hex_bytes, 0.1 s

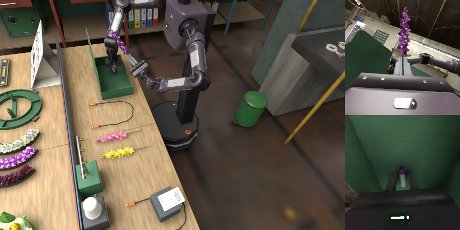R -334 1170 1383, -6 98 16, -94 0 -35, 30. L -181 875 1177, -68 -45 58, 73 -41 55, 2. Base. Camera 1187, 7 76 64, 100 -9 0

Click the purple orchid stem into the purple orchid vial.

7FF8007FC800800800FF9800800800800800800FF8800800800
